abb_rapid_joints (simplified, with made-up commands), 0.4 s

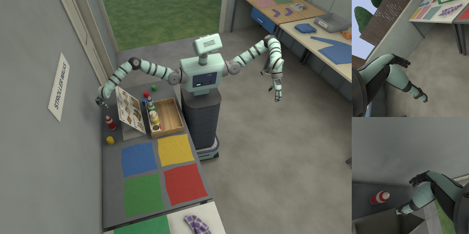R joints 28 129 -69 72 127 -85 114, 136 -792 306, -7 6 -100, -62 -78 0, 72, tips 13 -3 104, 18 82 106, 3 82 105. L joints 32 125 -12 117 128 -66 48, 415 377 398, 0 0 -100, -100 0 0, 81, tips 13 10 103, 18 -89 104, 3 -90 105. Torso joints 272. Base. Camera 1242 -365 1356, -64 6 -77, 18 98 -7
T_ROB_R: MoveAbsJ [27.8,129.0,-69.3,71.9,127.0,-85.3,114.0], v10, fine, tool0;
T_ROB_R: g_MoveTo 72.3;
T_ROB_R: Set_thumb [12.9,-3.1,104.2];
T_ROB_R: Set_index [17.9,81.7,105.7];
T_ROB_R: Set_middle [2.9,81.8,105.3];
T_ROB_L: MoveAbsJ [31.6,125.3,-11.7,117.0,127.8,-65.6,47.9], v10, fine, tool0;
T_ROB_L: g_MoveTo 80.6;
T_ROB_L: Set_thumb [12.7,10.4,103.3];
T_ROB_L: Set_index [17.8,-89.1,104.3];
T_ROB_L: Set_middle [3.4,-89.5,105.2];
Set_torso [271.8];
Set_base [0.0,0.0,0.0];

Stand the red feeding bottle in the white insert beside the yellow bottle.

T_ROB_R: MoveAbsJ [24.3,122.1,-71.8,63.1,131.6,-87.9,121.4], v150, fine, tool0;
T_ROB_R: g_MoveTo 72.4;
T_ROB_R: Set_thumb [12.8,-3.9,104.3];
T_ROB_R: Set_index [17.8,81.8,105.9];
T_ROB_R: Set_middle [2.9,82.0,105.4];
Set_base [0.0,-0.2,0.0];
